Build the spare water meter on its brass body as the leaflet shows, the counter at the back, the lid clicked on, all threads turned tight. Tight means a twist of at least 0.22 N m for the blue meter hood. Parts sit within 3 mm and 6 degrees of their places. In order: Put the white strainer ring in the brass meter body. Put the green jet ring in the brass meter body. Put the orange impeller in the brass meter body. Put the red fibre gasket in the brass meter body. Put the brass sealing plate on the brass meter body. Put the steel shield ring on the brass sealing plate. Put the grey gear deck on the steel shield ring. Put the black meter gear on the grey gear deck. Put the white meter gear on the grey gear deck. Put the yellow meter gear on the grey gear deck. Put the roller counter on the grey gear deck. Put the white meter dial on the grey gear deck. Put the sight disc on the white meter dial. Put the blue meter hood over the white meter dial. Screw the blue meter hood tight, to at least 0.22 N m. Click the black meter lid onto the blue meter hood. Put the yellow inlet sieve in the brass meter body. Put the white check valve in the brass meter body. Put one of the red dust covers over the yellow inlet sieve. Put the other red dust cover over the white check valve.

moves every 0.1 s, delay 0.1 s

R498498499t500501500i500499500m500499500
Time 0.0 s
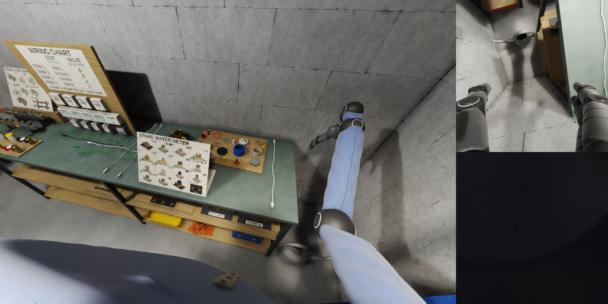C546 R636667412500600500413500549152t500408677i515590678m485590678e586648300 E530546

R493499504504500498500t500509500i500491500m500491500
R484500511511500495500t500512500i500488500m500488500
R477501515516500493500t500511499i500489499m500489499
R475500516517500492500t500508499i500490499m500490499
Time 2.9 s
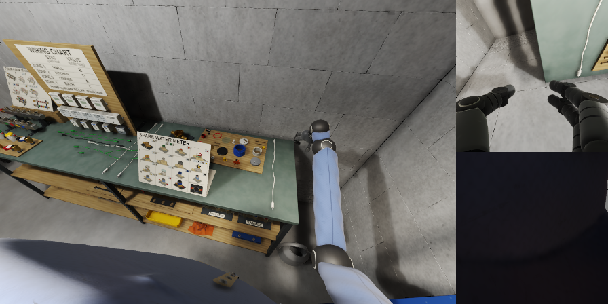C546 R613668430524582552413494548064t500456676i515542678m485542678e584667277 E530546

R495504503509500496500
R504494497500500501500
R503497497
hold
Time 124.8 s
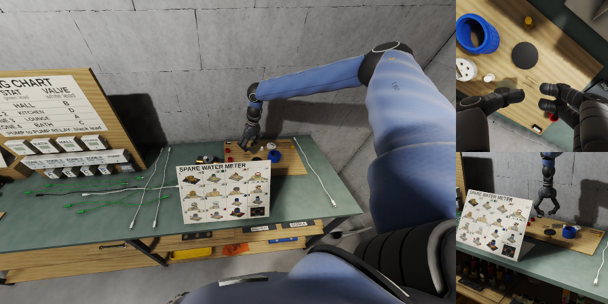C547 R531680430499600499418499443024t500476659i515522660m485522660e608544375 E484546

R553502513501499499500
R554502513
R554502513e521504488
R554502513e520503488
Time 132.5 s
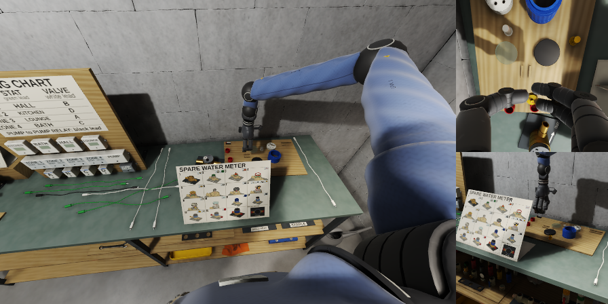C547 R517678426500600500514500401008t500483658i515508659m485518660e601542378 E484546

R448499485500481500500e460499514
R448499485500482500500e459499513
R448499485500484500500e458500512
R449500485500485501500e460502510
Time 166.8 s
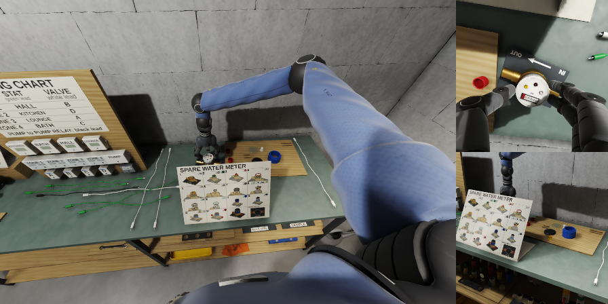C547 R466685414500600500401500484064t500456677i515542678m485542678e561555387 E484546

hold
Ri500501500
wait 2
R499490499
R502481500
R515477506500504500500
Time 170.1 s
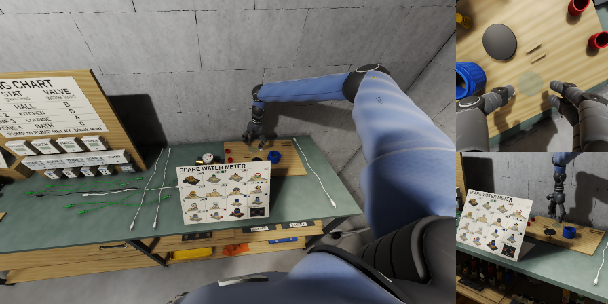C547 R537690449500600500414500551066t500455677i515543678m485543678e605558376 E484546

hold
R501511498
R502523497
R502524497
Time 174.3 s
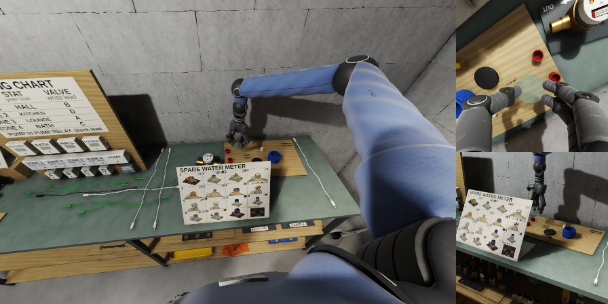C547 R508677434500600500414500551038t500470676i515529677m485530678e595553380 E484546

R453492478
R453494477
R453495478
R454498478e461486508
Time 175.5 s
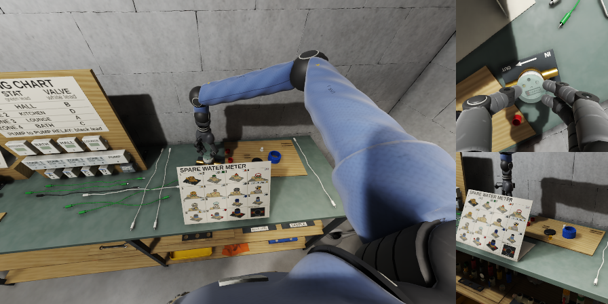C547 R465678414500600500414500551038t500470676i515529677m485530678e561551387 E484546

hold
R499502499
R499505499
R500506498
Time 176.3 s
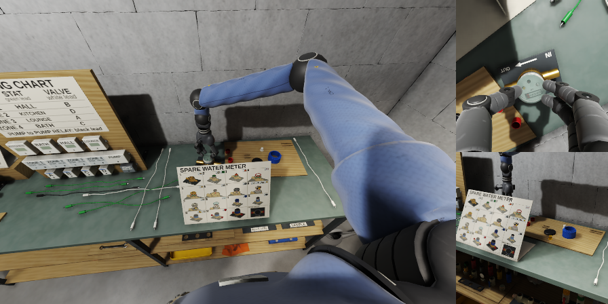C547 R465680414500600500414500551038t500469676i515529677m485530678e561553387 E484546

hold
hold
hold
R500499499
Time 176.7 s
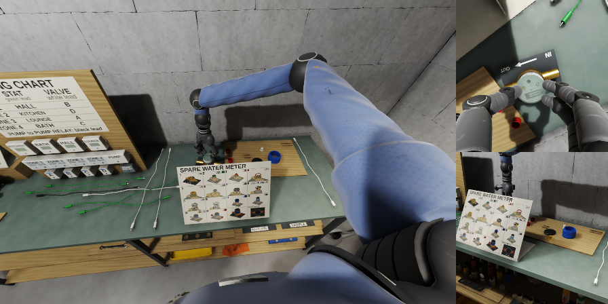C547 R465680414500600500414500551038t500469676i515529677m485530678e561553387 E484546

R500500498
hold
hold
hold
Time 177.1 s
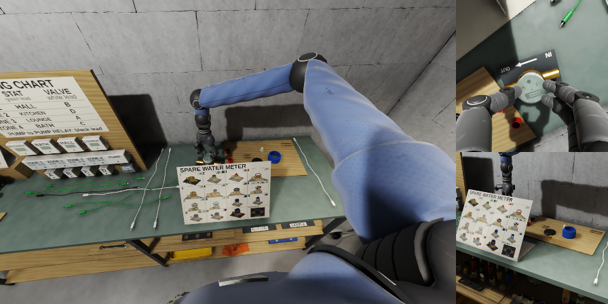C547 R465680414500600500414500551038t500469676i515529677m485530678e561553387 E484546

hold
hold
R500499499
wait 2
R499499499
hold
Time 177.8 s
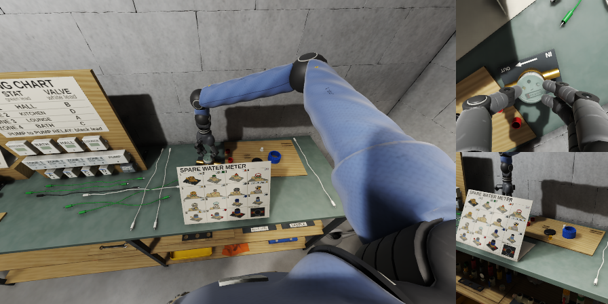C547 R465680414500600500414500551038t500469676i515529677m485530678e561553387 E484546

hold
Rt500508498i500494499
Rt500504499i500498500m500497499
Rt500496500i500504500m500504500
Rt500491501i500509501m500508501
Rt500490501i500509501m500509501
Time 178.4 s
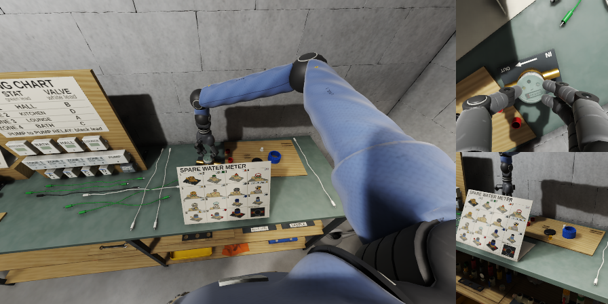C547 R465680414500600500414500551040t500468676i515531677m485531677e561553387 E484546

Rt500491500
Rt500494500
Rt500496500m500501500
hold
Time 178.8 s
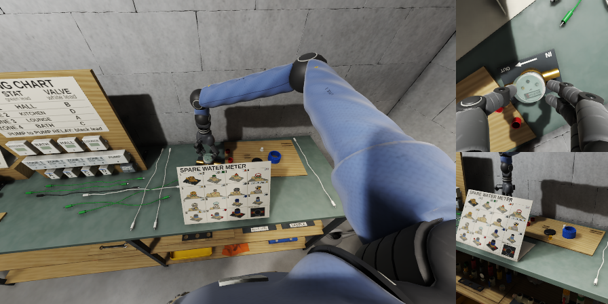C547 R465681414500600500414500551058t500458676i515538678m485538678e561553387 E484546

hold
Rt500500501
Rt500501501
Rt500502500
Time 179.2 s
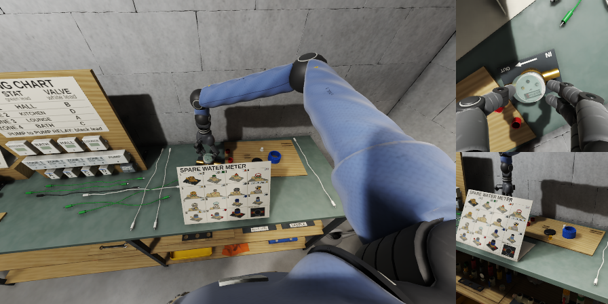C547 R465681414500600500414500551059t500457677i515538678m485539678e561553387 E484546

hold
Rt500502500
Rt500502500
hold
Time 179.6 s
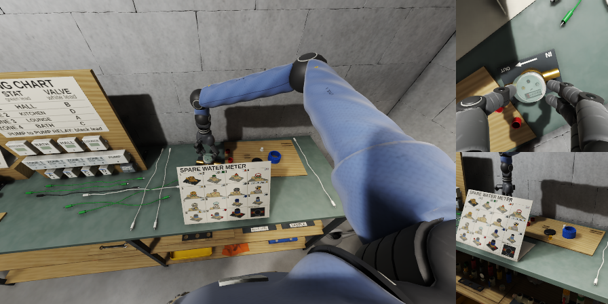C547 R465681414500600500414500551057t500459677i515538678m485539678e561553387 E484546

hold
hold
hold
Ri500501500m500501500
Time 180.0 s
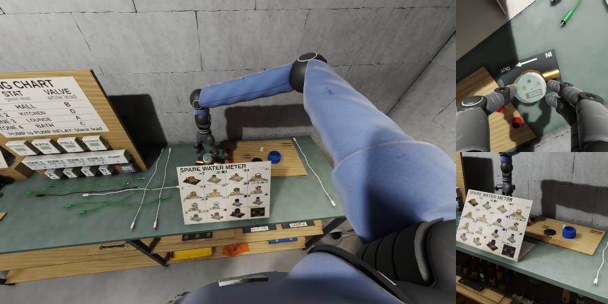C547 R465681414500600500414500551056t500460677i515538678m485539678e561553387 E484546

R500498499t500497500i500504500m500504500
Rt500487499i500512500m500512500
Rt500484499i500512500m500512500
Rt500489500
Rt500497500
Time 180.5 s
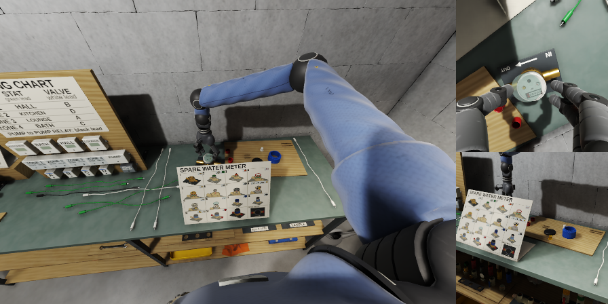C547 R465680414500600500414500551080t500447676i515549678m485549678e561553387 E484546

hold
hold
R501498498t500501500
R502498497
hold
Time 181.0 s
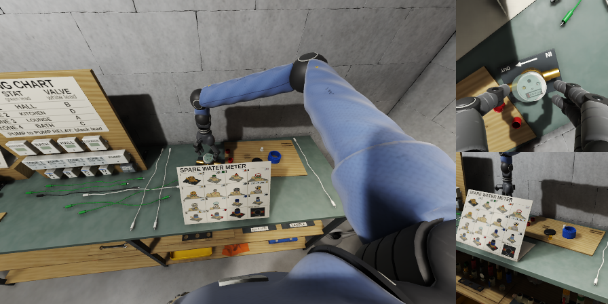C547 R466680414500600500414500551082t500446676i515551678m485551678e562553387 E484546

hold
R499499498
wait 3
R500499498t500499500i500502500m500502500
R501501498
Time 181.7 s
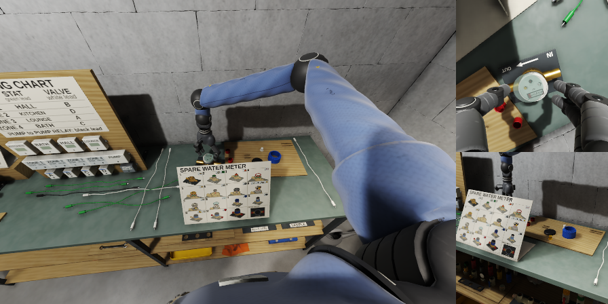C547 R466680414500600500414500551082t500447676i515551678m485551678e562553387 E484546

R500503498
R499505499
R499505499
R499505499t500504500i500496500m500496500
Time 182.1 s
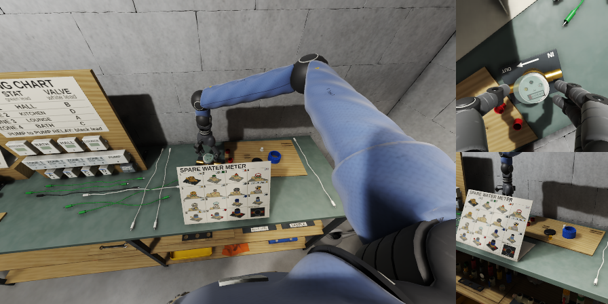C547 R466682414500600500414500551084t500446676i515552678m485553678e562554387 E484546

Rt500512500i500488500m500488500
R499500499t500512500
Rt500501500i500499500m500499500
Rt500503500i500497500m500498500
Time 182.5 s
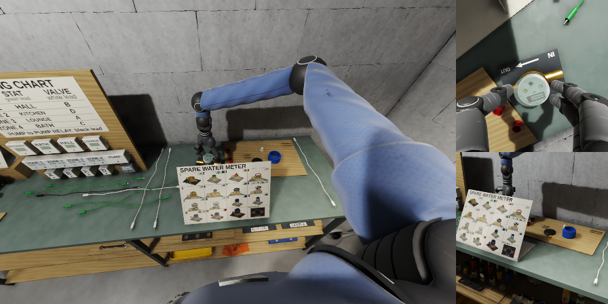C547 R466684414500600500414500551064t500456676i515542678m485543678e562556387 E484546

Rt500501500i500499500
Rt500505500i500496500m500496500
Ri500497499m500497499
Rt500501500i500499500m500499500
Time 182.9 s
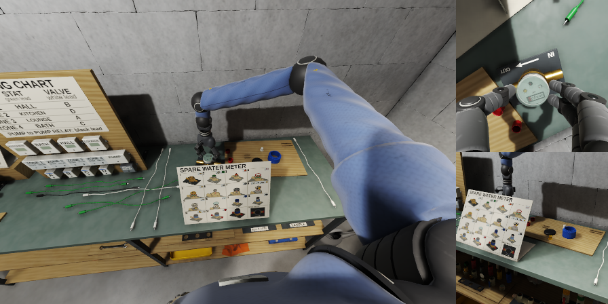C547 R466684414500600500414500551061t500458676i515541678m485542678e562556387 E484546

Rt500503500i500497500m500497500
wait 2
Rt500500499i500500499m500500499
Rt500496500i500503500m500503500
Rt500494500i500506500m500505500
hold
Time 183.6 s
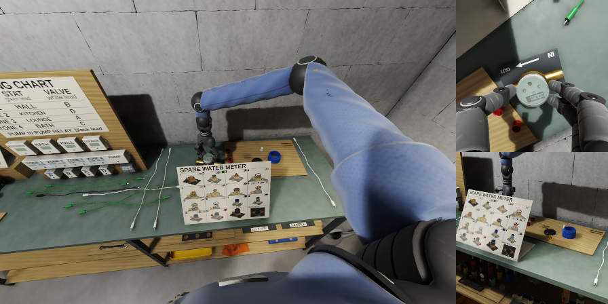C547 R466684414500600500414500551062t500457676i515541678m485542678e562556387 E484546

Rm500503500
hold
hold
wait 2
R499490499
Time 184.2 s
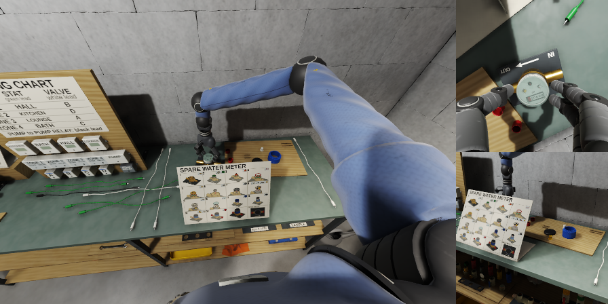C547 R466684414500600500414500551069t500454677i515545678m485545678e562556387 E484546

R502482499t500496500i500504500m500504500
R517478501500499500500t500492500i500507500m500507500e519486499
R535479503500497500500t500493500e534484496
R547485504500495500500m500504500e543489493
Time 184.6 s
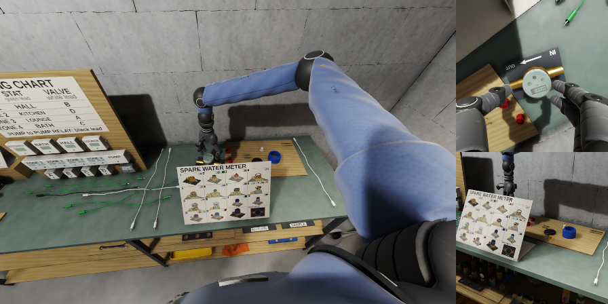C547 R474676415500600500413500550081t500447677i515551678m485551678e570550386 E484546

R551492504500495500500e543494492
R551497505500495499500e541496491
R550497507500495500500e542495489
R551503504499495499500e542501488
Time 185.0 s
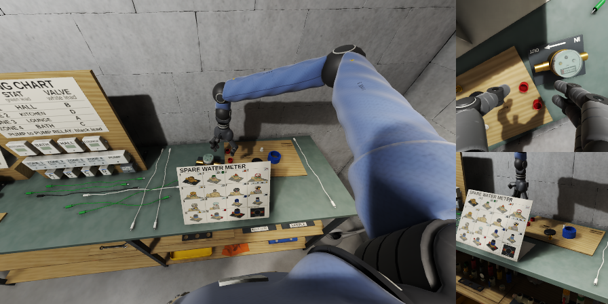C547 R495674417500600500410499543084t500446677i515552678m485552678e589547382 E484546

R551500505500494499500e539501487
R551502505500494499500e539499486
R552504505500494500500e539500484
R551503505500494500500e536499484
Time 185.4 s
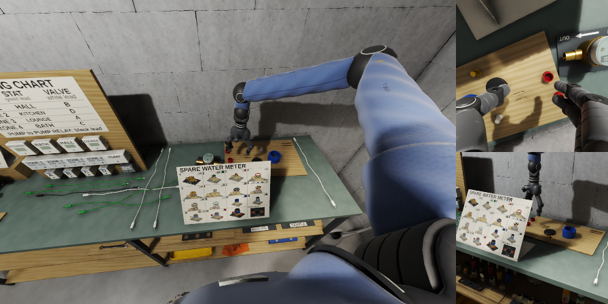C547 R517676420499600500406499535084t500446677i515552678m485552678e606546376 E484546

R552504505500494499500
R551502506500494499500
R551504505500495499500
R551504505501495500500e530501482
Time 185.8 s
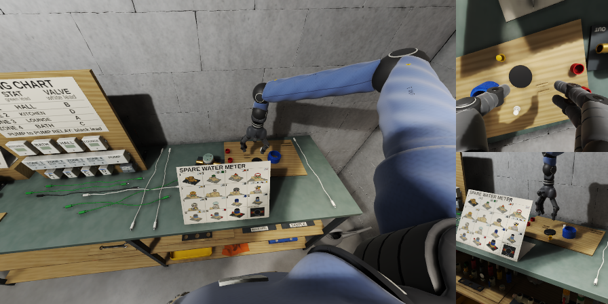C547 R539678423500600500403500526084t500446677i515552678m485552678e621546368 E484546

R551505505501496500500
R551506505500496499500
R550508503500497499500
R545508504500498500500e520503485
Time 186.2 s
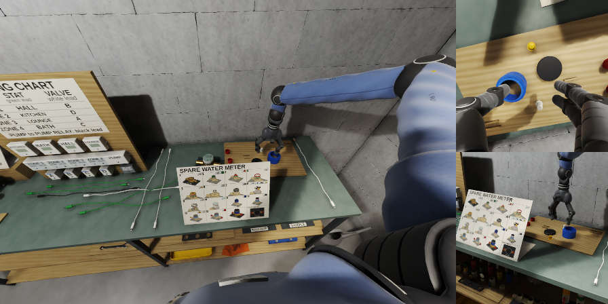C547 R561683426500600500402500520084t500446677i515552678m485552678e633548360 E484546

R538508503e515503488
R522504502501499499500e509504493
hold
hold
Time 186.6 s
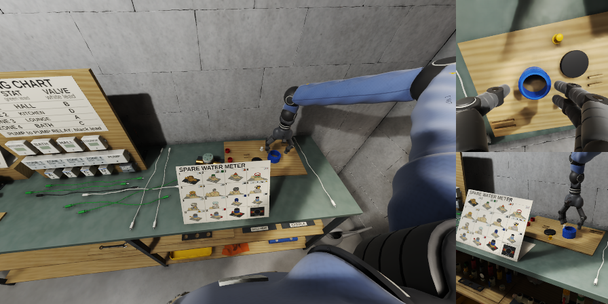C547 R572684427500600500402499519084t500446677i515552678m485552678e637547356 E484546

hold
R497503499
R495510498
R495517498
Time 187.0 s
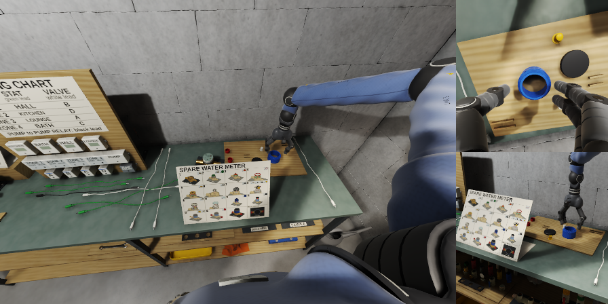C547 R571686427500600500402500519084t500446677i515552678m485552678e637548357 E484546

R497521499
R498516499
R499508498
R500501499
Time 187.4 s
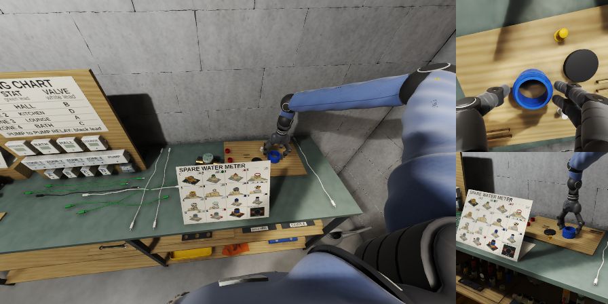C547 R570693427500600500402500519084t500446677i515552678m485552678e635552358 E484546

hold
hold
Rt500504500i500496500m500496500
Rt500512500i500488500m500488500
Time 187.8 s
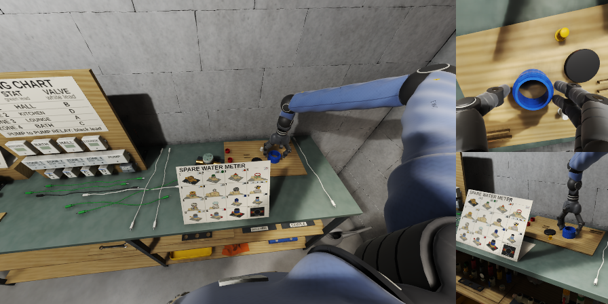C547 R571693427500600500402500519083t500447677i515551678m485552678e635552359 E484546

Rt500512500i500488500m500488500
Rt500499500i500501500m500501500
Rt500504499i500499499m500499499
Rt500509499i500496499m500495499
Rt500511499i500493499m500492499
hold
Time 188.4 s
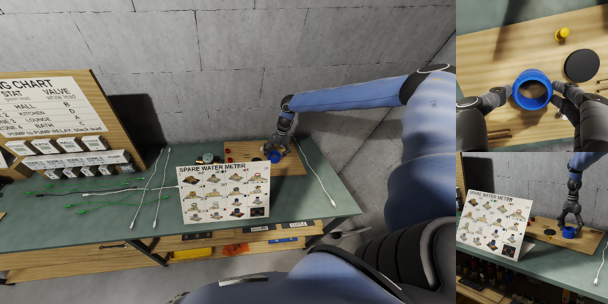C547 R571693427500600500402500519073t500452677i515547678m485548678e635552359 E484546

Rt500511498i500490499m500489499
R499496498
R499492498
R499487499
R499483499e500492500
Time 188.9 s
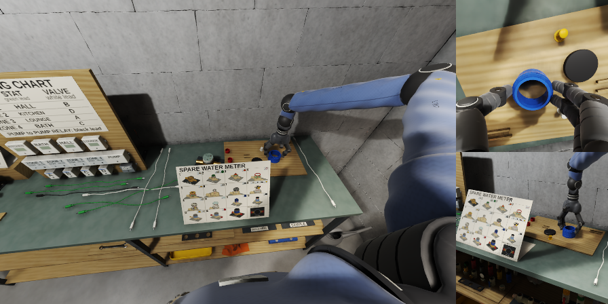C547 R570691427500600500402500519072t500452676i515546678m485547678e636551358 E484546

R499480499
R499480499
R500488498
hold
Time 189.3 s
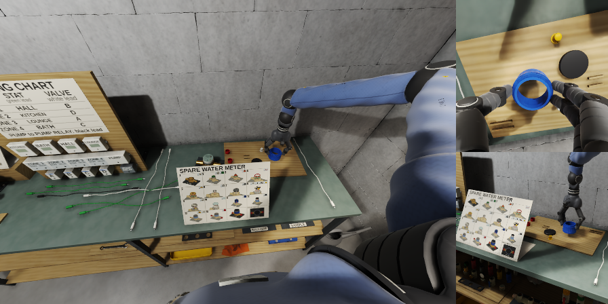C547 R570686427500600501402500519072t500452676i515546678m485547678e637550357 E484546

hold
hold
R484490497500499500500
R468482495500497500500
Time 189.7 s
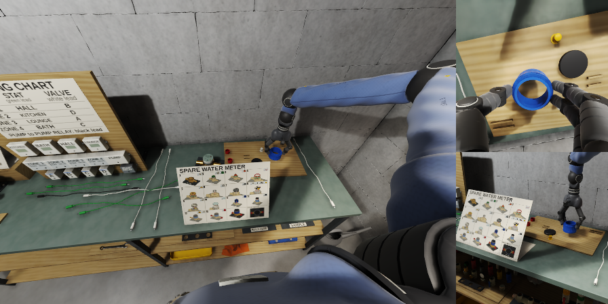C547 R568685426500600500402500519072t500452676i515546678m485547678e636549357 E484546

R457477494500493500500
R453477493500490500500e477489516
R452478493500487500500e473488518
R450479493499485500500e470489519
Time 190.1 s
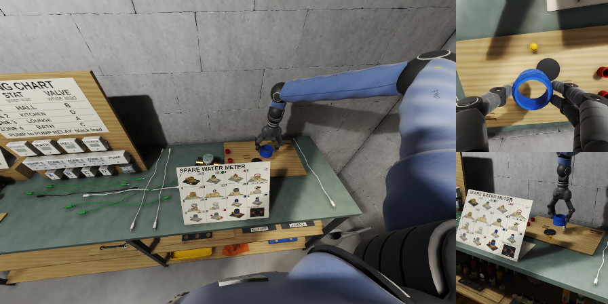C547 R550676424500600501400500505072t500452676i515546678m485547678e627544364 E484546

R450482493499484500500
R449485493500483500500
R449487493500481500500
R448490493500480500500e462493519
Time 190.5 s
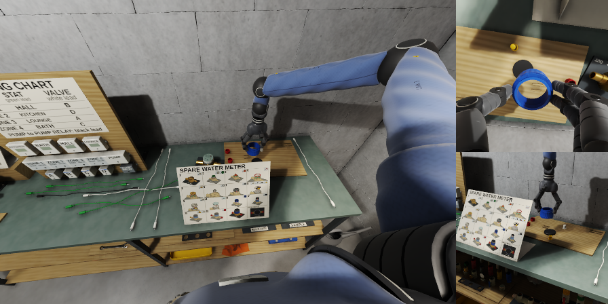C547 R528670422500600500402500479072t500452676i515546678m485547678e614540371 E484546

R448492493500480500500e461493518
R447494493500480500500e460495517
R448497492500480500500e458498516
R448498492500480501500e459499514
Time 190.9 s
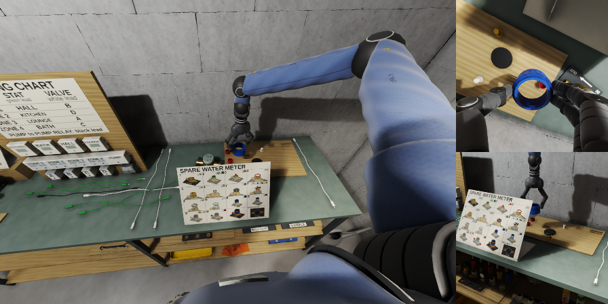C547 R507668419501600500413500451072t500452676i515546678m485547678e596537379 E484546

R448498492500481501500e458500513
R447499493500482500500e454502513
R447500493500484500500e454501511
R448502492500486501500e455503509
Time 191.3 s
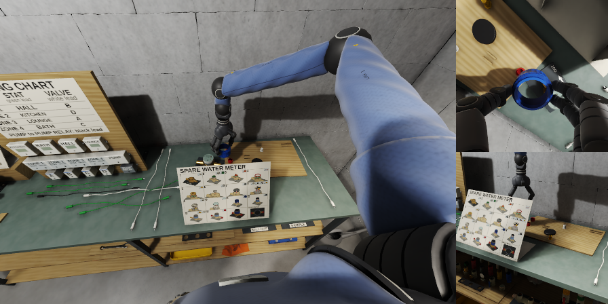C547 R484669416500600499429500429072t500452676i515546678m485547678e576536384 E484546

R451503493501489501500
R456505493501493500500
R471509495500496500500
R486509497
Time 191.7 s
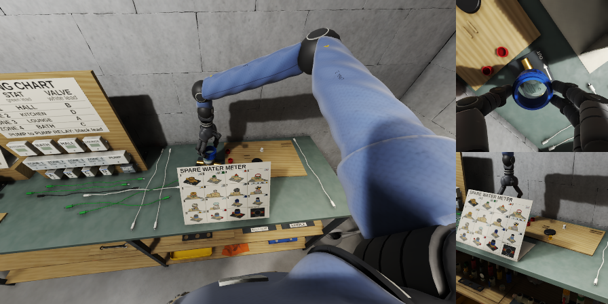C547 R467672414501600499438500421072t500452676i515546678m485547678e561539387 E484546

R497505499
hold
hold
hold
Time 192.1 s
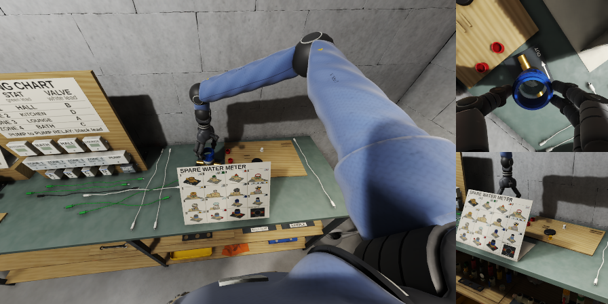C547 R466673414500600500439500421072t500452676i515546678m485547678e560540387 E484546

R499504498
R499510499
R499513499
R499512499
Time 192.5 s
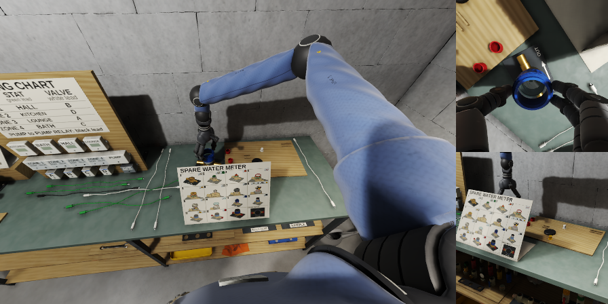C547 R466676414500600499439500421072t500452676i515546678m485547678e559542387 E484546

R500511499
R500511499
R499509498
R499506498501500500500
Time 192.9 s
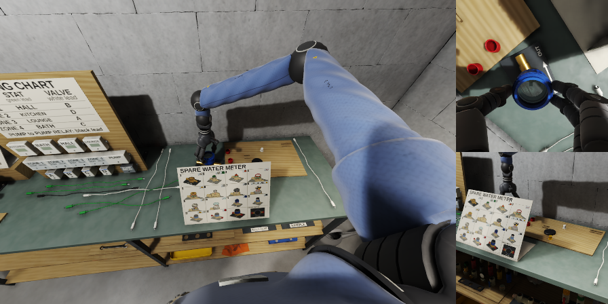C547 R466683414500600499439500421072t500452676i515546678m485547678e558546387 E484546

Rt500512499m500491499
Ri500493500
hold
hold
R500500499500512500500
